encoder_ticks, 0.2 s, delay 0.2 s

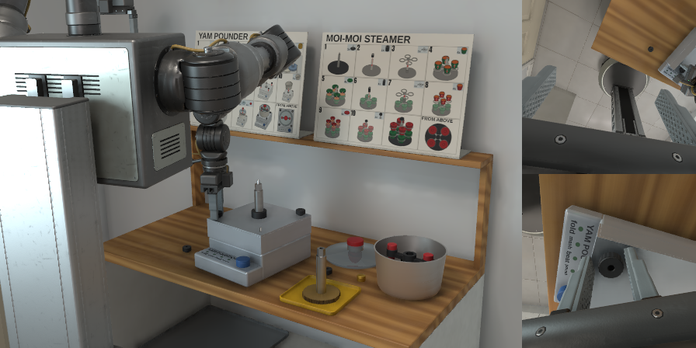R joints 96 -1 -128 97 -51 2 -93, 468 -47 143, 0 0 -100, 99 16 0, 34. L joints 143 17 -139 72 -84 55 125, 559 297 590, 0 0 -100, 0 -100 0, 110. Torso joints 927. Camera -965 -808 703, 88 39 -27, 39 -92 -3
3141,2041,588,3148,1465,2070,986,34,3670,2237,468,2864,1087,2674,3473,110,927

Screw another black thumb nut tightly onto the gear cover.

3137,2042,589,3146,1464,2066,666,0,3667,2240,473,2870,1090,2668,3479,110,929
